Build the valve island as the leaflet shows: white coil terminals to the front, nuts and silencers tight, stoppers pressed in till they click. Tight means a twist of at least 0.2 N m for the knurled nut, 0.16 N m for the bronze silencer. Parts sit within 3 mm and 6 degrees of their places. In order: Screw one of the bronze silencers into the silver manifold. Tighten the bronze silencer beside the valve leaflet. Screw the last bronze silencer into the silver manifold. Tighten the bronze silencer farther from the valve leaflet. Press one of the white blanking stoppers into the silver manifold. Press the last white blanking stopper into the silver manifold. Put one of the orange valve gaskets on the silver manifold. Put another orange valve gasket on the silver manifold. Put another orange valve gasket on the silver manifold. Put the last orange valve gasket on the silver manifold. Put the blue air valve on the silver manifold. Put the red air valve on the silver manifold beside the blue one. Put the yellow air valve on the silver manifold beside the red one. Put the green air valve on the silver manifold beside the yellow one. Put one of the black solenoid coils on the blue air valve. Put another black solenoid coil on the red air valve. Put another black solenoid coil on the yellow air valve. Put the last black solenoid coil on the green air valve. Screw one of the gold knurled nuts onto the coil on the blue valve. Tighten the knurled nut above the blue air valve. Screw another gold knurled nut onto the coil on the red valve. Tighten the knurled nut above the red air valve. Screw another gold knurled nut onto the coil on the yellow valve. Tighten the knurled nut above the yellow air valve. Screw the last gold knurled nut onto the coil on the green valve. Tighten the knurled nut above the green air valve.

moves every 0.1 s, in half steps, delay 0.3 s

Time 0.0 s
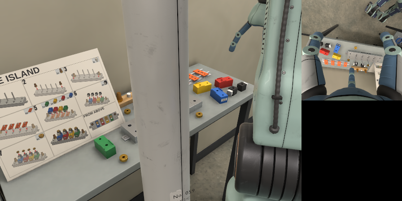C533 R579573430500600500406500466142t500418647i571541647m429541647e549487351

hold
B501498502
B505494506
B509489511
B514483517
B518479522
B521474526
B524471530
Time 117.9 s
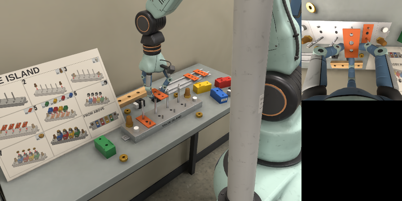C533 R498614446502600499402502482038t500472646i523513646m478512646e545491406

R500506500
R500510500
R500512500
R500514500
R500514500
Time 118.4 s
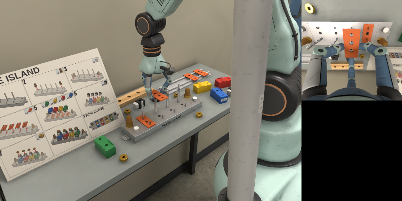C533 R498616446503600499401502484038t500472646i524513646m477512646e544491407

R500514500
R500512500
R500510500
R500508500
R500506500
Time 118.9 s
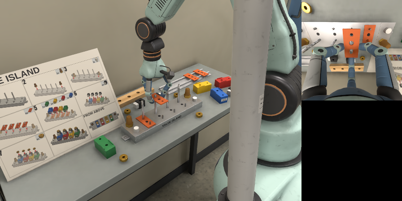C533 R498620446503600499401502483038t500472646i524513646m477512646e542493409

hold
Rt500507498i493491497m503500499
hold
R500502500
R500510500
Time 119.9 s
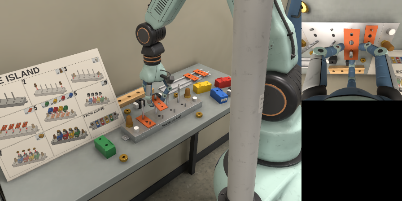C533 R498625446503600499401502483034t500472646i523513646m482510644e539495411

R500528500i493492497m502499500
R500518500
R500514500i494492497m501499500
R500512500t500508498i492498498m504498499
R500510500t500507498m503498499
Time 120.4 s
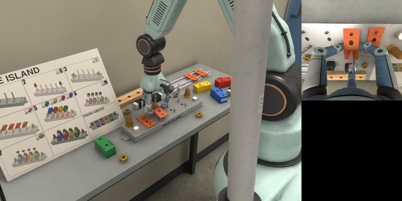C533 R499633446503600498401503483031t500473646i520510645m482511644e535498415

R498506499t500506498m503498499
R498502499t500503499i499500500m501500500
Rt500502500i502500501m498501501
Rt500495502i509505503m492505503
Rt500495502m492504503
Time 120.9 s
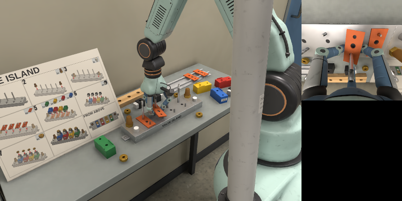C533 R499635446503600499401502483020t500478645i513508643m486508643e533499417

Rt500495502
R500502500500496500500t500497502i504502501m496502502
R500502500500492500500
R500502500500486500500i502501501m496502502
R500502500500484500500
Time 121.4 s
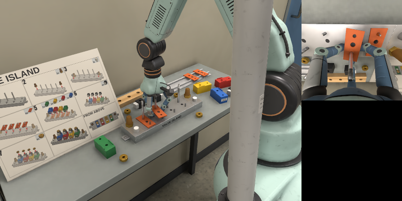C533 R498635446502600499402502482033t500474647i521512646m480512646e534499416

R500504500500484500500t500499500i499500500m497503501
R500504500500486500500i499500500
R501504498500490500500
Ri500499500m498504502
Rt500501499
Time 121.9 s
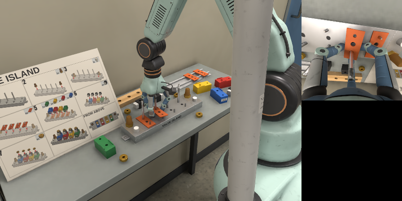C533 R498635446503600499405502469036t500473647i522514647m478512646e534499416

hold
R500504500498500499500
Rt500501500
Rt500499500i502501500m496506501
hold
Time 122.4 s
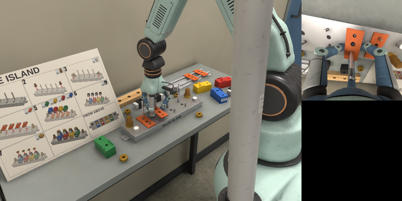C533 R499635446502600499405502467036t500473647i522513647m477512647e534499416

Rt500496500i504502500m493508501
Rt500497500m492507502
Ri503502500
Ri502501500m493505502
Rt500497500i503502500m492505501
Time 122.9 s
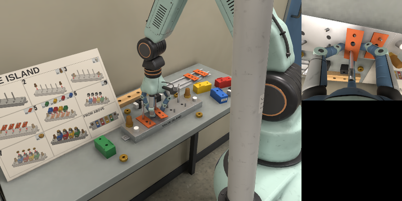C533 R499635446502600499405502467043t500470647i525515647m475516646e534499416

R500502500500504500500m499499499
R500502500500506500500t500495500i506503501
R500502500500508500500t500496500i506504501
R500502500500512500500
R500502500500512500500t500499500i505503501m501499500
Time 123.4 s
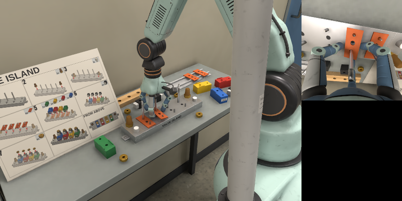C533 R498635446502600499405502470052t500467647i528516646m469519647e534499416

R500502500500508500500t500501500i504503501
hold
R500502500501502498500
hold
hold
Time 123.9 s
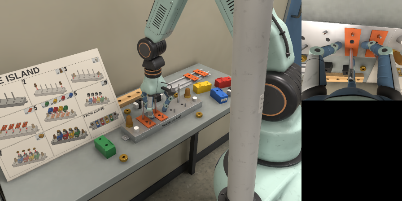C533 R498635446502600498403502477055t500465647i531517646m470518647e534499416

R500484500
R500460500i502503501
R500428500i499500500
R500408500500502500500i497498500
R501412503
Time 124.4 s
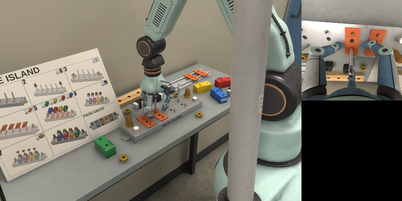C533 R498631446503600499403502478056t500465647i533519647m470518647e536497414

R506430511
R519458537500500500500
R531482564499502502500
R544500589
R551514601500502500500
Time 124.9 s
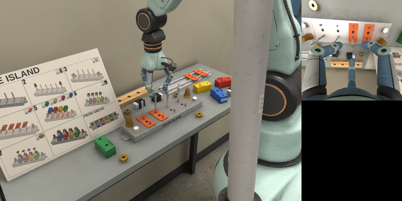C533 R500611449502600499402502478054t500465647i530518647m470518647e547490406

R554520605503502499500
R555522607503502499500
R555522607
R555522607503502499500
R555522607
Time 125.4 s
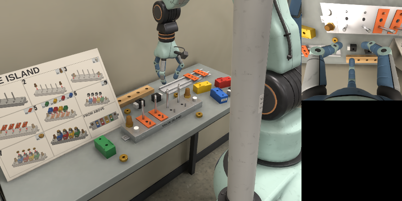C533 R514613477501600498402501481054t500465647i530518647m470518647e547495419

R554522607502502501500
R555522609504504502500
R554522607
R552526606
R550532601503502499500
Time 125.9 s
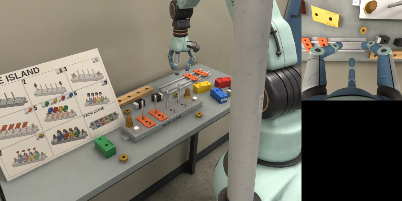C533 R530619506500600499401500483054t500465647i530518647m470518647e549507438

R539540576
R525544548502502501500
R510538522
R502526505
hold
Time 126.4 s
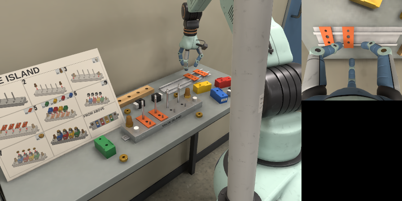C533 R542628529500600499401500484054t500465647i530518647m470518647e554523455

hold
hold
hold
hold
R500514500
R500526500
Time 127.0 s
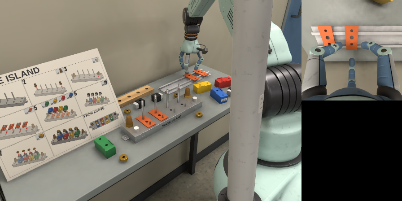C533 R542632530500600500401500484054t500465647i530518647m470518647e554524456

R500534500
R501534498
R500526500
R500516500
hold
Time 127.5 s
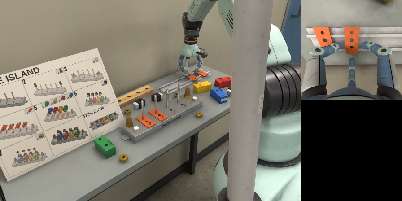C533 R542638530500600500401500484054t500465647i530518647m470518647e553528458

hold
R500500500t500505500i495497500m505497500
hold
Rt500505500i495497500m505497500
Rt500505500i495497500m504497500
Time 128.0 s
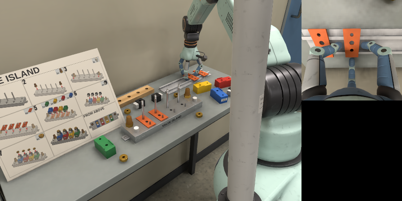C533 R542640530500600500401500484052t500466647i529517647m471517647e553529459

Rt500503499i496497498m504497498
Rt500506498i492495497m507495497
Rt500508497i490493495m509495496
R500498500t500507498i492495497m507497498
R500496500i491494497m507497498
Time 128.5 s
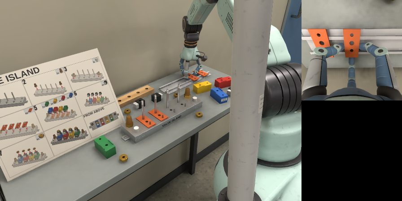C533 R542640530500600500401500484039t500472646i524514647m477513646e553529459

R500486500t500507498
R500476500
R501472498t500504499i495495498m503498499
R501476498
R502484501
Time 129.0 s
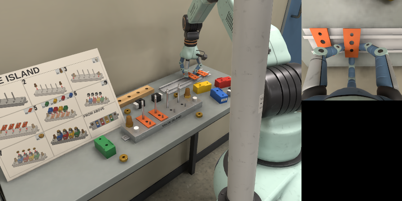C533 R542637530500600500401500484037t500472646i523514647m478513646e553527458

Rt500505498
hold
hold
R495486491
R490470478
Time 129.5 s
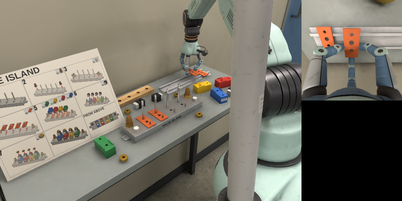C533 R542634530500600500401500485038t500472646i523514647m478512646e554525457

R478458451
R467456422499500497500
R459460405t500506498i494494497
R456466397i493493497m505498498
R455466395498498499500t500507498m506497498
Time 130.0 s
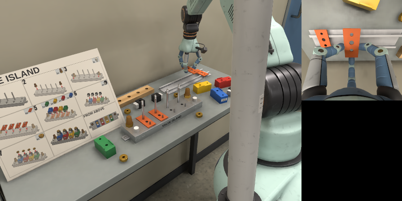C533 R537626519500600500401500485038t500472646i523514647m478512646e552515448

R455466393t500508497i492493496
R455468393
R454468392496500498500
R454468392
R454470392
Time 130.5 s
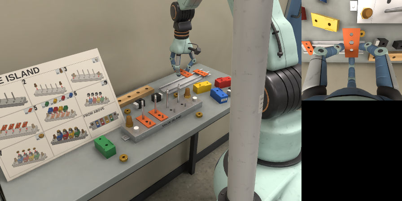C533 R525617491501600501401501484037t500472646i524513646m478512646e549499427

R456474397
R458482403496498498500
R469500427
R477516453
R488522477
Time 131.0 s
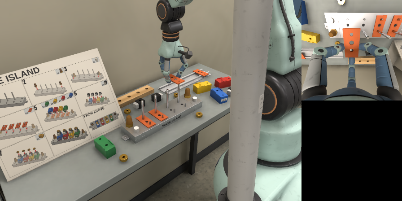C533 R513609462503600500401503483037t500472646i524513646m478512646e550490409

R497520492
hold
hold
hold
hold
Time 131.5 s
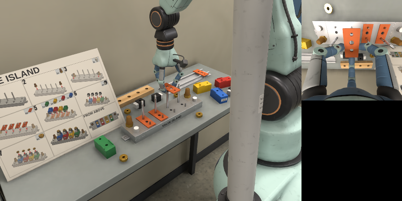C533 R510614455503600499401503483037t500472646i524513646m479512646e549490408

hold
R501504503501502503500
R503508503
R502508501499502502500
R500508500
R500510500
R500512500
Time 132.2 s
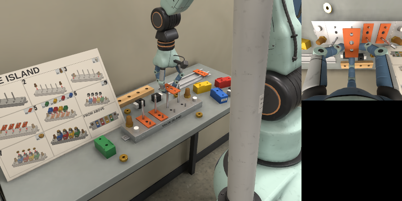C533 R510615456501600499401501484037t500472646i524513646m479512646e549491409

R500514500
R500514500
R500514500
R500514500i492492496m504497498
R500510500
